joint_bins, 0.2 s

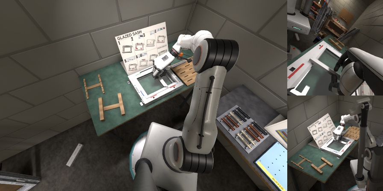R joints -12 42 81 2 109 -172, 531 235 51, -15 12 -98, -72 66 19, 6, tips 24 46 154, 26 82 157, 9 64 89, -15 61 80, -31 59 72. Torso joints 470. Base. Camera 4 178 698, 46 15 -87, 32 -95 0

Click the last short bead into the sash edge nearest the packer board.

128 128 128 128 128 128 0 128 127 128 128 130 129 128 128 128 128 128 128 128 128 128 128 128 128 128
